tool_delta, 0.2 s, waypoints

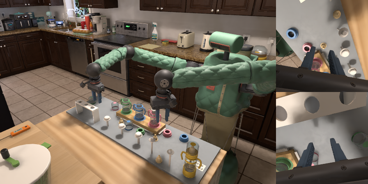R -275 620 1123, 0 100 0, -77 0 64, 42. L 109 546 791, 0 100 1, -98 0 -17, 34. Base. Camera 721, -1 45 89, 100 1 0

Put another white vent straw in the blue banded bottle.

R500500500 L552501511500501500500 B500500500
